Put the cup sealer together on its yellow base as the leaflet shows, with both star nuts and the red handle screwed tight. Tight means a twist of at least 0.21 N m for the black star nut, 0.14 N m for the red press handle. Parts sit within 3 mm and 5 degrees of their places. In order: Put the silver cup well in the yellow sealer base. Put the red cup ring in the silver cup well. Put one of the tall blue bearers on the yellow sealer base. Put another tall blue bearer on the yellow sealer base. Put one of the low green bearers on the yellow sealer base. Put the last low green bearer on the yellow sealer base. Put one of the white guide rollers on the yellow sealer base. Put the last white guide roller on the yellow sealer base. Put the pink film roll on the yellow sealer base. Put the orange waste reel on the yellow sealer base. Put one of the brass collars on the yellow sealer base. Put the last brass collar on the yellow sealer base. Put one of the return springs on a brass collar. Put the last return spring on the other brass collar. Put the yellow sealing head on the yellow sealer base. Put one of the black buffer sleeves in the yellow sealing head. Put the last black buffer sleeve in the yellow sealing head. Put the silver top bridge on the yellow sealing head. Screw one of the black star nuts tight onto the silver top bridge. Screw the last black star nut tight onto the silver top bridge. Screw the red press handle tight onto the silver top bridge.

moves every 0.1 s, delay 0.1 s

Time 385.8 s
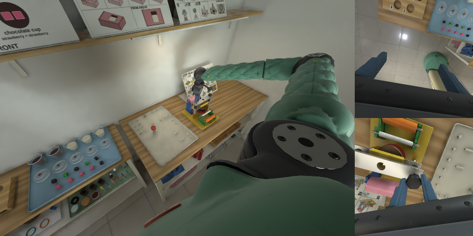C547 R534655436500600500461500408029e632558368 L284562244500600500580500561110e336509127 E462547

R499511499
R500507500
R501502499
hold
hold
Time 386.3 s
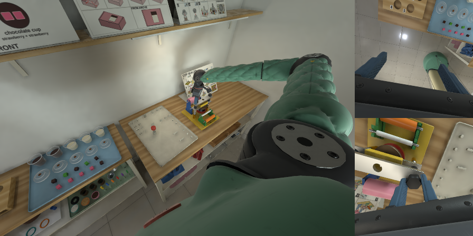C547 R533658436500600500461500408029e631559369 L284562244500600500580500561110e336508128 E462547

R501501499500521500500e495498505
R501501499500542500500
R501501499500551500500
R501501499500552500500
R501500499500552500500
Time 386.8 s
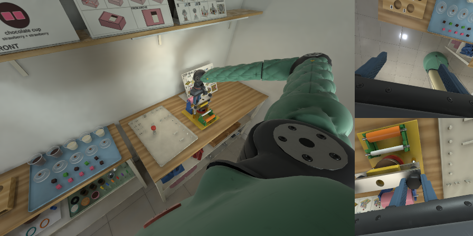C547 R533658436500600500417500444029e631558369 L284562244500600500580500561110e336508128 E462547

R501500499500551500500
R501500499500552500500
R500500499500552500500e495498505
R500500499500552500500
R500500499500551500500
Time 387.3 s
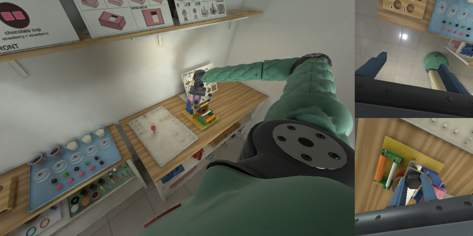C547 R533658436500600500406500534029e631558369 L284562244500600500580500561110e336508128 E462547

R500500499500553500500
R500500499500552500500
R500500499500551500500
R500500499500552500500
R500499499500553500500
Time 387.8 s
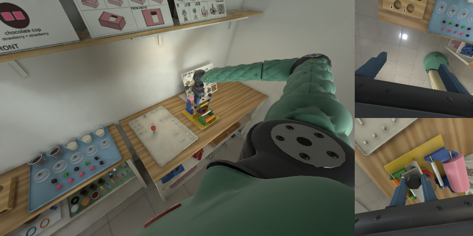C547 R533658436500600500471500596029e631559369 L284562244500600500580500561110e336508128 E462547

R500499499500549500500e496498504
R500499499500531500500
hold
hold
hold
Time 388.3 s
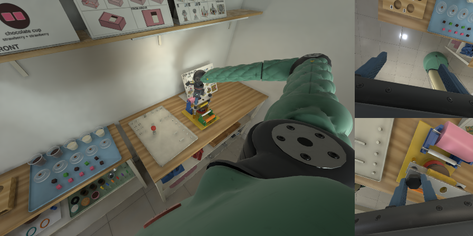C547 R533659436500600500527500596029e631558369 L284562244500600500580500561110e336508128 E462547

R500499499500500500515
hold
hold
hold
R501498499500488500500
R501498499500466500500
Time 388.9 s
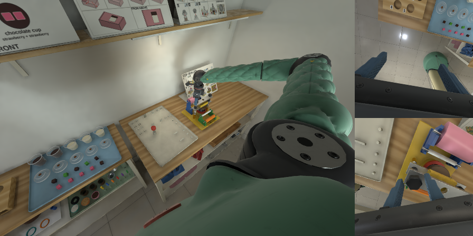C547 R533659436500600500527500596044e631558369 L284562244500600500580500561110e336508127 E462547

R501499499500450500500
R501499500500445500500
R501499499500444500500
R500499499500444500500
R500498499500445500500e496499504
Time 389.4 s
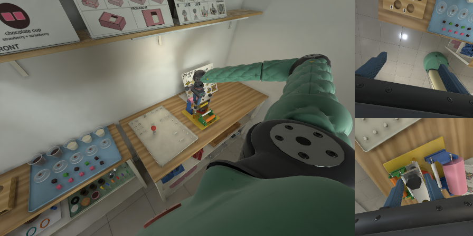C547 R534659436500600500447500585044e631559369 L284562244500600500580500561110e336509127 E462547

R500498499500444501500
R501498499500443501500
R501499499500443500500
R501498499500443500500
R500499499500444500500e495498505
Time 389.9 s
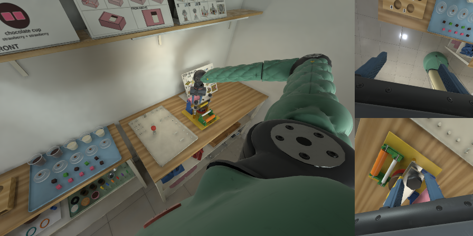C547 R533659436500600500401500488044e631559369 L284562244500600500580500561110e336508127 E462547

R501499500500444500500
R500498500500445500500
R501499499500444500500
R501499499500445500500
R501498499500444500500
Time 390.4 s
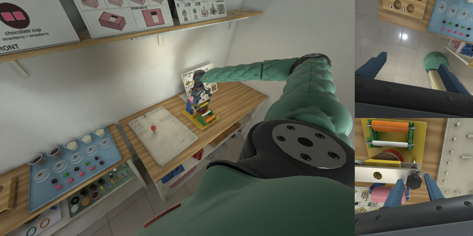C547 R533659436500600500450500414044e631559369 L284562244500600500580500561110e336508127 E462547

R500498499500443501500e496499504
R500499499500444501500
R500498499500444500500
R501498499500443500500
R501499499500443500500
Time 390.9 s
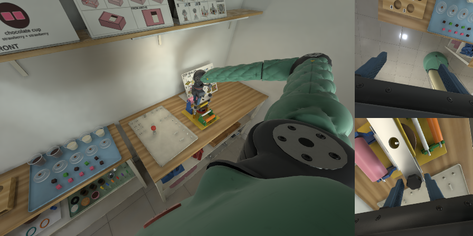C547 R533658436500600500557500418044e631558369 L284562244500600500580500561110e336508127 E462547

R501499499500443500500e495498505
R500498499500445500500
R500498500500445500500
R501499499500443500500
R501499499500443500500
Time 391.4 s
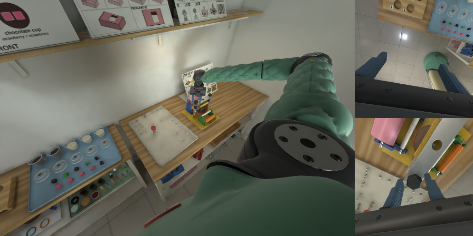C547 R533658436500600500600500507044e631558369 L284562244500600500580500561110e336508127 E462547

R501498499500445500500
R500498499500457500500
R500499499500479500500
R500499499500494500500
hold
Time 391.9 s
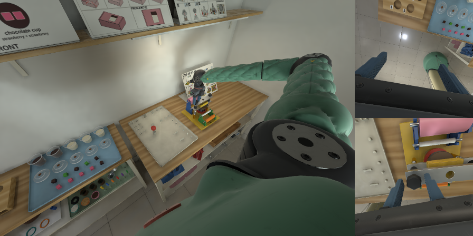C547 R533658436500600500572500570044e631558369 L284562244500600500580500561110e336508127 E462547

hold
hold
hold
R501498498
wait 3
R500499499500500500460
R500499499500500500460
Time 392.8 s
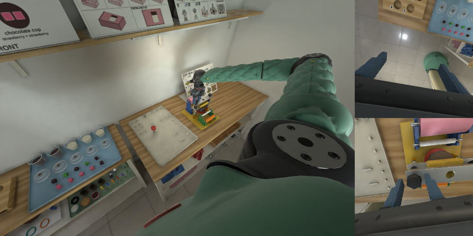C547 R533658436500600500571500570044e631558369 L284562244500600500580500561110e336508127 E462547

R500498499500500500460
R501498499500500500468
hold
hold
R500498498500512500500e495497505
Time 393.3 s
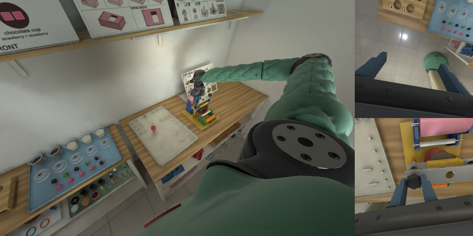C547 R533658436500600500571500570029e631558368 L284562244500600500580500561110e336508127 E462547

R500498498500534500500
R500498498500550500500
R500498498500555500500
R500498498500557500500
R500498498500557500500
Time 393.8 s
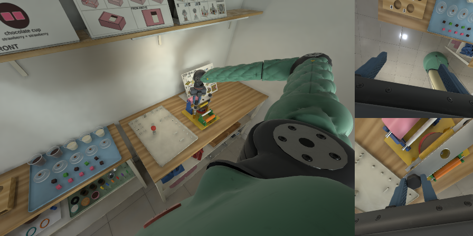C547 R533658436500600500600500505029e631558368 L284562244500600500580500561110e336509127 E462547

R500498498500557500500
R500498498500556500500e495499505
R500498498500556500500
R500498498500556500500
R500498498500557500500
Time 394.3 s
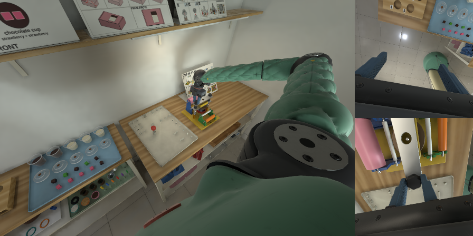C547 R533658436500600500556500417029e631558368 L284562244500600500580500561110e336508127 E462547

R500498498500556500500
R500498498500557500500
R500498498500558500500e495498505
R500498498500557500500
R500498498500557500500
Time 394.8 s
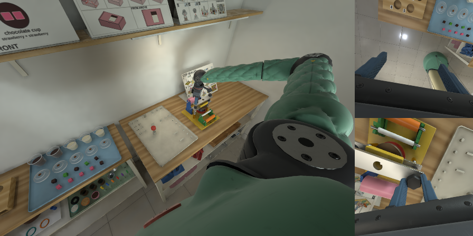C547 R533658436500600500458500409029e632558368 L284562244500600500580500561110e336509127 E462547

R500498498500557500500
R500498498500556500500
R500498498500558500500
R500498498500557500500
R500499498500556500500e495499505
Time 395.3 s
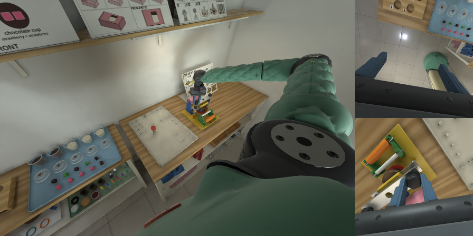C547 R533658436500600500401500489029e632559368 L284562244500600500580500561110e336509127 E462547

R500499498500557500500
R500499498500557500500
R500499498500557500500
R500499498500557500500
R500499498500558500500
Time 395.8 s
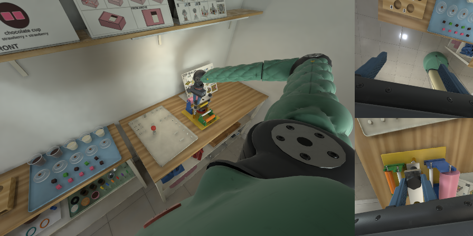C547 R533658436500600500439500579029e632559368 L284562244500600500580500561110e336508127 E462547

R500499498500557500500e495498505
R500499498500557500500
R500499498500544500500
R500499498500522500500
hold
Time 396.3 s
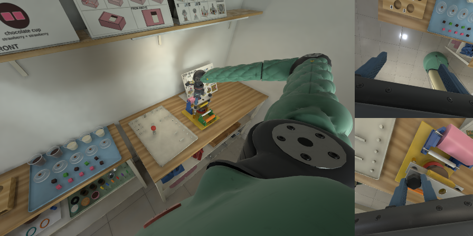C547 R533659436500600500526500597029e631558369 L284562244500600500580500561110e336509127 E462547

hold
hold
R500498498500500500515
hold
hold
hold
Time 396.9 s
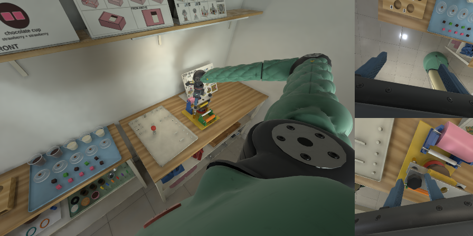C547 R533659436500600500527500596044e631558369 L284562244500600500580500561110e336508127 E462547

R500499499500488500500
R501499499500466500500
R501499499500450500500
R501499500500445501500
R500499499500444500500
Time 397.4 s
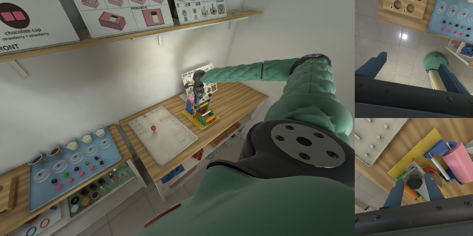C547 R533659436500600500475500597044e631559368 L284562244500600500580500561110e336508127 E462547

R501498499500444500500
R500498499500443500500e495498505
R501498499500443500500
R500498499500443500500
R501500499500443500500
